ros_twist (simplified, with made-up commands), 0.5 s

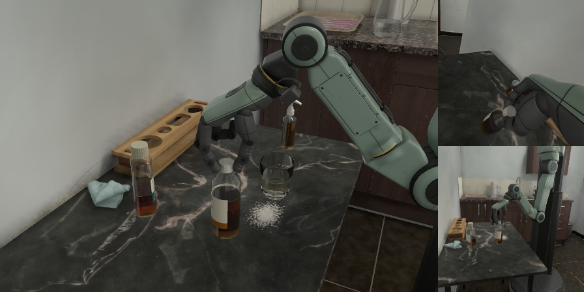R 444 -247 168, 0 0 -100, 77 -63 0, 21, tips 20 35 148, 31 73 150, 8 76 150, -13 49 75. Base. Camera 744 317 548, -40 -79 -47, -89 45 0

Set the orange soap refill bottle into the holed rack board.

twist: {linear: {x: -0.035, y: -0.114, z: 0.066}, angular: {x: 0.00, y: 0.01, z: -0.17}}
gripper: {position: 0.004}
thumb: {thumb_x: 0.001, thumb_y: 0.018, thumb_z: -0.009}
index: {index_x: -0.001, index_y: -0.008, index_z: -0.003}
middle: {middle_x: -0.001, middle_y: -0.007, middle_z: -0.005}
ring: {ring_x: 0.000, ring_y: 0.003, ring_z: -0.009}
cmd_vel: {linear: {x: 0.000, y: 0.000}, angular: {z: 0.000}}
